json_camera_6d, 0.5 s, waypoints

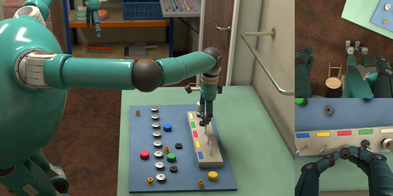R 214 71 1451, 1 88 48, -3 -48 88, 18, tips 0 -17 145, 12 18 146, -12 18 146. L -222 -291 1690, 0 87 49, 33 46 -82, 126, tips 0 75 145, 12 -74 147, -12 -74 147. Base. Camera 880, 0 -87 -49
{"right": {"position": [0.214, 0.071, 1.451], "rotation": [-1.000, 0.018, -0.020, -0.027, -0.480, 0.877], "gripper": 0.018, "thumb": [0.000, -0.017, 0.145], "index": [0.012, 0.018, 0.146], "middle": [-0.012, 0.018, 0.146]}, "left": {"position": [-0.222, -0.291, 1.690], "rotation": [0.943, -0.165, 0.290, 0.334, 0.458, -0.824], "gripper": 0.126, "thumb": [0.000, 0.075, 0.145], "index": [0.012, -0.074, 0.147], "middle": [-0.012, -0.074, 0.147]}, "base": [0.000, 0.000, 0.000]}

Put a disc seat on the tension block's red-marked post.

{"right": {"position": [0.214, 0.077, 1.454], "rotation": [-1.000, 0.017, -0.021, -0.026, -0.481, 0.876], "gripper": 0.003, "thumb": [0.000, -0.010, 0.143], "index": [0.012, 0.012, 0.144], "middle": [-0.012, 0.012, 0.144]}, "left": {"position": [-0.222, -0.291, 1.690], "rotation": [0.943, -0.165, 0.290, 0.334, 0.458, -0.824], "gripper": 0.126, "thumb": [0.000, 0.075, 0.145], "index": [0.012, -0.074, 0.147], "middle": [-0.012, -0.074, 0.147]}, "base": [0.000, 0.000, 0.000]}
